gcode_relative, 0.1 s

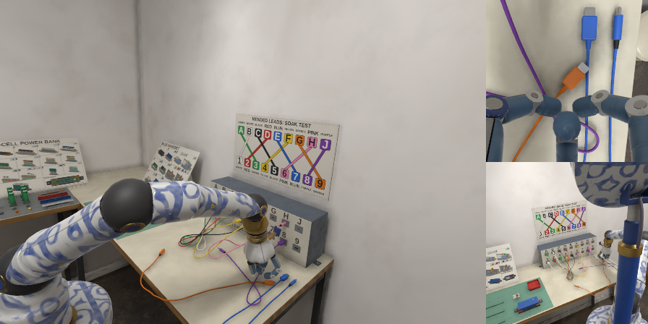R 570 -272 35, 22 -3 -98, -49 -87 -8, 17, tips 0 -15 133, 13 8 132, 17 -10 97. Base. Camera 30 -677 561, 70 67 -24, 70 -71 6

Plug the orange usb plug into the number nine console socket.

G91 G1 X0.3 Y0.5 Z-0.1 A0.0 B0.0 C-1.7 S18.1
